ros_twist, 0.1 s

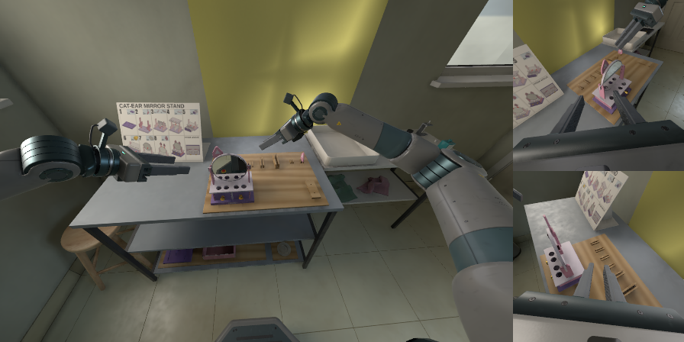R 714 -68 209, 39 59 -71, 83 -56 -1, 24. L 567 224 238, 60 -54 -59, -66 -75 1, 70. Base. Head -3 42. Camera 138 -4 590, 74 -4 -67, -5 -100 0

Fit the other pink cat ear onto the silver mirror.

right_twist: {linear: {x: 0.088, y: -0.198, z: -0.109}, angular: {x: -0.04, y: 0.00, z: -0.94}}
right_gripper: {position: 0.024}
left_twist: {linear: {x: -0.001, y: -0.004, z: 0.001}, angular: {x: 0.00, y: 0.00, z: 0.00}}
left_gripper: {position: 0.070}
cmd_vel: {linear: {x: 0.000, y: 0.000}, angular: {z: 0.00}}
head: {pan: 0.00, tilt: 0.00}
